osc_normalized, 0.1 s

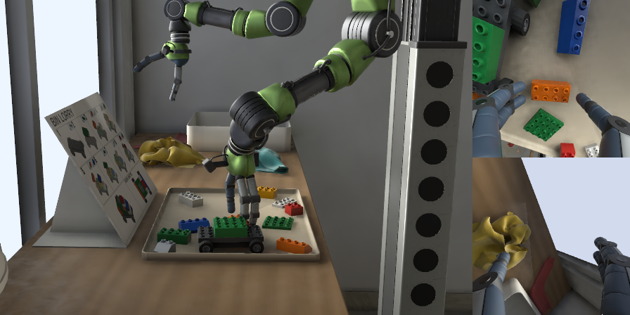R 623 -369 253, 58 -5 -81, 78 -25 57, 126, tips 0 -75 146, 12 74 147, -12 74 147. L 346 307 39, 0 0 -100, 39 -92 0, 78, tips 0 48 145, 12 -47 147, -12 -47 147. Base. Camera 327 1616 453, 2 -98 -22, -100 -2 1

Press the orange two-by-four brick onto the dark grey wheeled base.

[0.000, 0.000, 0.000, 0.000, 0.000, 0.000, -1.00, 0.000, 0.000, 0.000, 0.000, 0.000, 0.000, 0.000, 0.000, 0.000, 0.001, -0.001, -0.012, 0.000, 0.000, 0.000, -0.24, 0.000, 0.000, 0.000, 0.000, 0.000, 0.000, 0.000, 0.000, 0.000, 0.000, 0.000, 0.000]
